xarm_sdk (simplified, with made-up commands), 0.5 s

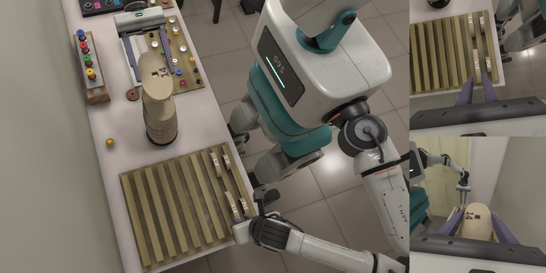R 433 -134 357, 6 92 -39, 100 -6 0, 80. L 320 289 94, -1 -27 -96, -100 7 -1, 25. Base. Camera 553 338 1057, -23 -33 -92, -92 39 8
right.set_servo_cartesian([432.6, -134.4, 357.3, -179.5, -67.0, 86.0])
right.set_gripper_position(533)
left.set_servo_cartesian([319.9, 289.4, 93.8, -179.4, -15.7, -94.1])
left.set_gripper_position(169)
base.move(0.0, 0.0, 0.0)

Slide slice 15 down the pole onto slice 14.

right.set_servo_cartesian([432.8, -134.2, 356.3, -180.1, -66.9, 86.3])
right.set_gripper_position(501)
left.set_servo_cartesian([317.4, 289.3, 73.1, -179.8, -15.5, -93.8])
base.move(0.1, 0.0, 0.0)
